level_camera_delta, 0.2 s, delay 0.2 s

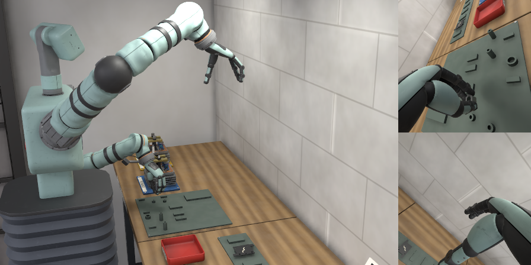R 61 292 1412, 0 100 0, 97 0 24, 81, tips 13 -10 103, 18 89 104, 3 90 105. L -188 806 1787, -1 100 -1, -83 0 55, 7, tips 13 -29 105, 21 -48 105, 5 -48 106. Base. Camera 1756, -1 30 95, 100 3 0

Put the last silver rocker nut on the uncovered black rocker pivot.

R500500500 L499481536500465500493t501489497i498506498m500506497 B500500500
